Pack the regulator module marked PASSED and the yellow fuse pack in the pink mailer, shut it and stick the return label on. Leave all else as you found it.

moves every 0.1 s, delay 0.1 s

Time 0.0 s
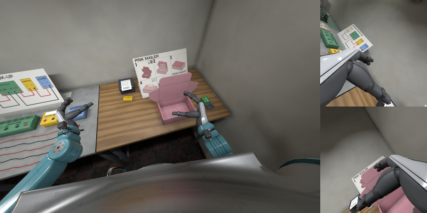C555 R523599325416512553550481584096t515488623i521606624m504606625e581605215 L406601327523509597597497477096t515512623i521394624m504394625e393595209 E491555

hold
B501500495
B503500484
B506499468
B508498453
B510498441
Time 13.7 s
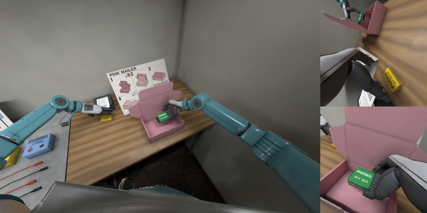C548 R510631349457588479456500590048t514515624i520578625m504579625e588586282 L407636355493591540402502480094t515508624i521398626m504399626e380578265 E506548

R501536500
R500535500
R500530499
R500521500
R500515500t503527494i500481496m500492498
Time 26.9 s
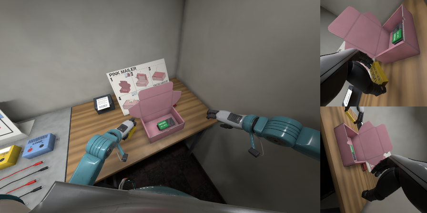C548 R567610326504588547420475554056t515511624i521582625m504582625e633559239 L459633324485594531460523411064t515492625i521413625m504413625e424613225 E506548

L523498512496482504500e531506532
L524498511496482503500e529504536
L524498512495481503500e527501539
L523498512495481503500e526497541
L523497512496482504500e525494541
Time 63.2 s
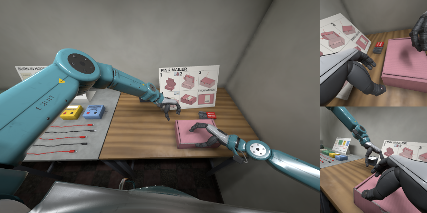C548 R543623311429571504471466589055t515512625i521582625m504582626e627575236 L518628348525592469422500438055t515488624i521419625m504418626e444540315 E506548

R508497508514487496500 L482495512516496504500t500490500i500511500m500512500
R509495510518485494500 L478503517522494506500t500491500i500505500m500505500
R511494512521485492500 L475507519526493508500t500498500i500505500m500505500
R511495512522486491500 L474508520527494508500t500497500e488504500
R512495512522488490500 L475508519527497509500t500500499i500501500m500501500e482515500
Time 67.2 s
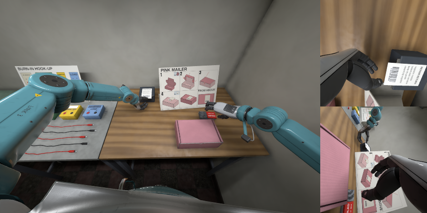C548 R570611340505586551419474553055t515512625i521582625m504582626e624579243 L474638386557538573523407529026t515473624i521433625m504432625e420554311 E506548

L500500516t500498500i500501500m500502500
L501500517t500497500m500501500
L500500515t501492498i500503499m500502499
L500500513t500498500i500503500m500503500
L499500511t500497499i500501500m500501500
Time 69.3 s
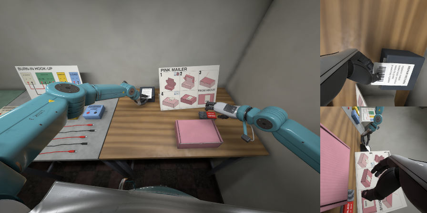C548 R570611340505586551419474553055t515512625i521582625m504582626e624579243 L474638396557537573523407529000t515460625i521447625m504447626e427561311 E506548

L500499499i499509496m500506497
L500490493
L500479486
R500499499 L501472480t501485494
L500467482
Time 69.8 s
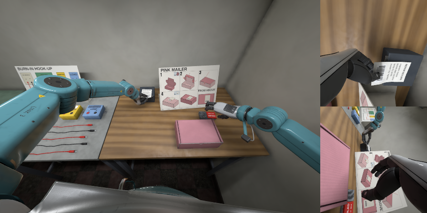C548 R570611340505586551419473553055t515512625i521582625m504582626e624579243 L474632392557537573523407529000t516458624i521447625m504448625e423556311 E506548

L502466486500502498500
L505467490500504495500
L511477489500507490500
L516488486500509486500
L519494485501510484500
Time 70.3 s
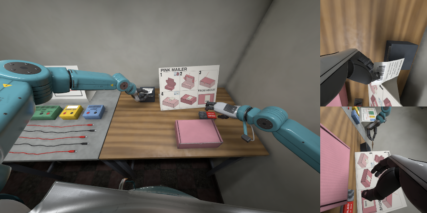C548 R570611340505586551419473553055t515512625i521582625m504582626e624579243 L477617385566531569516405528000t516458624i521447625m504448625e412544310 E506548

L520495485502510483500
L521496483503509482500
L522496481503507481500
L524496480504506481500
L526496479505504481500t497486494
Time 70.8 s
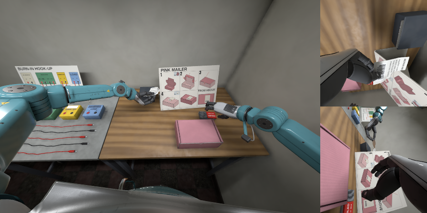C548 R570611340505586551419474553055t515512625i521582625m504582626e624579243 L489613376581505558489403523000t519457624i521447625m504448625e405557304 E506548

L529496476505501481500
L532496474504498481500t494487495i500510496
L536497470504495482500
L541498467503491484500
L542498467501489488500e521499512
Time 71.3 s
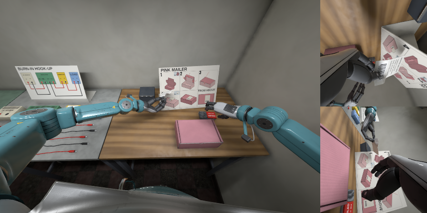C548 R570611340505586551419474553055t515512625i521582625m504582626e624579243 L506610362575474560457411514000t518456624i522446625m504449624e405574297 E506548

L540499468499488492500e529494517
L539503468497486499500e538492520
L541504466494486504500e548490522
L540506467491488510500t495488495
L537506470489490513500
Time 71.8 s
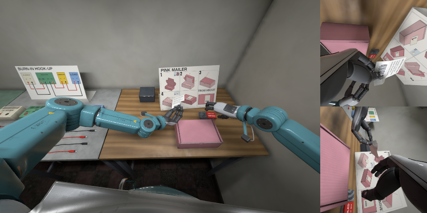C548 R570611340505586551419474553055t515512625i521582625m504582626e624579243 L527611345558473577450414508000t517457624i522446625m504449625e422572306 E506548

L533506473488494515500
L529506475488498516500
L526506478488501516500
Rt500501500m500499500 L524506481488503516500
R496502499498497500500t500506500i500494500m500493500 L523506482488505516500
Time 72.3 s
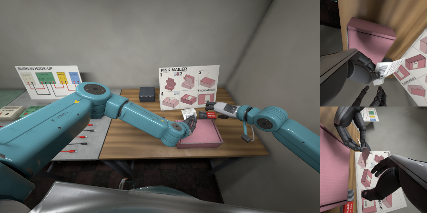C548 R570611340505586551419474553055t515512625i521582625m504582626e624579243 L543615332557506582475406524000t516456624i522447625m504449625e447562312 E506548

R491504498494492499500t500512500i500488500m500488500 L522505484488507515500e528483498
R485507498491487497500t500512500i500488500m500487500 L520505485488508514500e522496495
R479509497488483497500t500511500i500488500m500487500 L519506486489509513500e518504494
R476510496487481497500t500511500i500488500m500494500 L516505487490509512500e517509493
R476510495487481497500t500509500i500495500m500494500 L513504490492507509500e513511493
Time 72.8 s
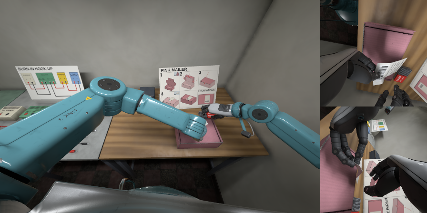C548 R562615338499592538409483538027t515525625i521568626m504566626e622578250 L554620324562536570504410544000t516456624i522447625m504449625e462556311 E506548

R479508496488484497500t500504500i500495500m500496500 L508502493495505505500e509509495
R483506497491487498500t500501499m500498499 L503501497498502502500
R490504498494492499500t500506498i500494499m500497499
R496502499t500502500i500499500m500499500
hold
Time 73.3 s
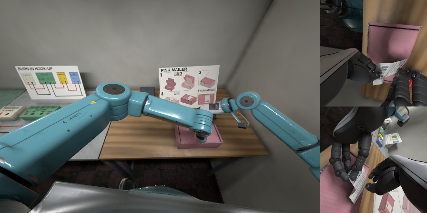C548 R554619336496597522402492518012t516534624i521559625m504561625e615580262 L557621321563545564513414549000t516456624i522447625m504449625e465560308 E506548

hold
R501501500 L500501500
R501506498499500500500 L501508500e501511497
R501511496498501500500 L502516499e501521493
R501514495497501500500 L502518497e500525491
R501514495497501500500 L501516496e499524491
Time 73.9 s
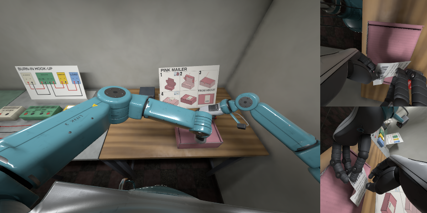C548 R554621335496598521402492519013t515533625i521561626m504561626e615581262 L558624321563545564513414549000t516456624i522447625m504449625e465564307 E506548

R501514494497500500500 L500515495e499523491
R501513494497500500500 L500514496t497491497i499508497m500504499e498521491
R501512497 Lt499497499i499503499m500501499e499516493
R500511499 Lt500501500i500499500m500499500
R500511500 Li500498500e499507497
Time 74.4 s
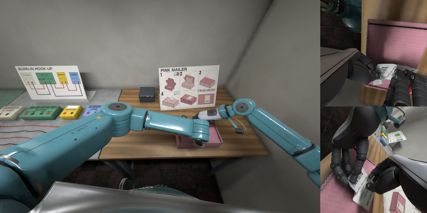C548 R554628332496599516402493520013t515533625i521561626m504561626e614583261 L558631319563545564513414549000t515457624i522447625m504448625e465575303 E506548

R500511500 Lt500502500i500497500m500498500
R500510500 L500499499t500502500i500497500m500497500e499508496
R500509500 Lt500506500i500494500m500493500e499508495
R500508500 Lt500507500i500493500
R500507500 Li499494500e500506496
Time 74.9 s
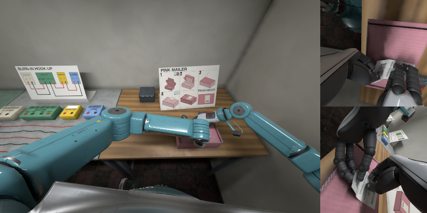C548 R554633332496599516402493520013t515533625i521561626m504561626e613584260 L558631319563545564512414549002t515460624i522442625m504444625e464578301 E506548

Rt499499500 L500499499i499497500
L500499497
L500499496t500501500
L501499494i499503499
Rt499498500 L501499493
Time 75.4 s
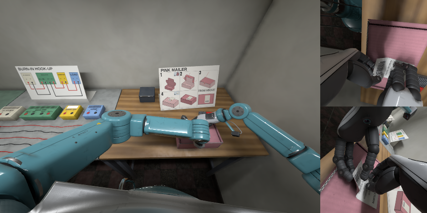C548 R554634332496599516402493520012t516533624i521561626m504561626e613585260 L558631319563545564512413548014t515466624i521434626m504440625e464580300 E506548

L501499493i499504499
R500504499 L501499494i499505499
Rt498498501
Li500505499
R500504500
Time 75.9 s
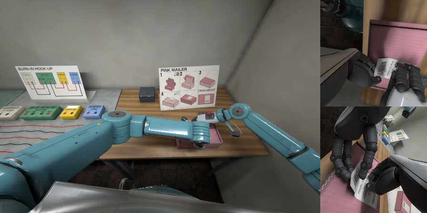C548 R554634332496599516402493520013t516533624i521561626m504561626e613585260 L558631317562545564512413548013t515466624i521436626m504440625e464580300 E506548

hold
L500500498i500501500
L500500499
R501504501499500500500 L500500499
L500500499
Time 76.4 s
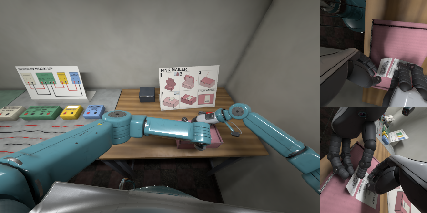C548 R554634332496599516402493520013t515533624i521561626m504561626e613585260 L558630316563545564512413549012t515466624i521440625m504440625e464581300 E506548

L500501499
R500504500
Rt499497501
hold
L500500499t500504500i500496500m500496500
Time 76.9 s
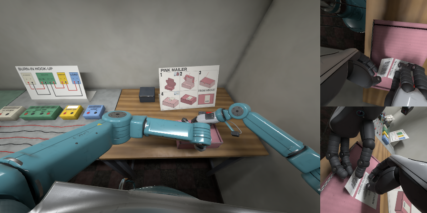C548 R554634332496599515402493520013t515533625i521561626m504561626e613585260 L558631316563545564512413549012t515466624i521440625m504440625e464581300 E506548

R501505500 L499498490t500510500i500491500m500491500
L496497480t500514500i500487500m500486500
Rt499497500 L490494475
Rt499497500 L484491476499500501500t500501500i500499500m500499500
L479484481497498504500t500503500i500497500m500498500
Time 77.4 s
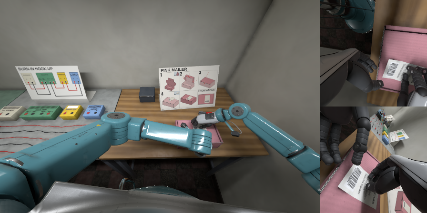C548 R554634332496599515402493520013t515533624i521561626m504561626e613585260 L555628307563545564512414549037t515479624i521427625m504426625e463582299 E506548

R501504501 L476477488494495507500t500507500i500493500m500494500
R501498503502500500500 L475471494491493509500
R501491506504500500500 L475469498490492510500t500505500e500481512
R500491512507499501500t500499501 L476469500489491511500e501470516
R499496516509498501500t501502500 L478470500490492511500e502462517
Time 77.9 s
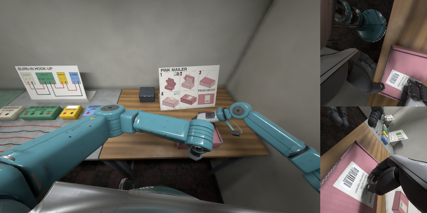C548 R554632334497598519402493519015t514531625i521561626m504561626e613584260 L542616302549561562518423561049t515485624i521421625m504421625e459577303 E506548

R499505513508498500500 L482475500492493509500e501464514
R500511507505499500500 L487482501494495507500e500472510
R500510502 L493490501496497504500e501484505
R500506500
hold
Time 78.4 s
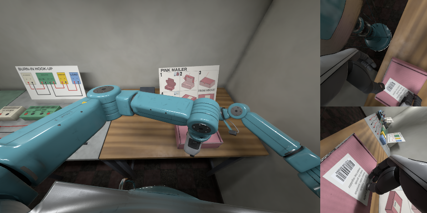C548 R554634339495596529402490516013t515533624i521561626m504561626e611586261 L534607302535573559521433571050t515486624i521421625m504421625e459562310 E506548

R500504500
R500498498498500500500
R500492494496501500500
R500492485493502500500
R501497477491502500500
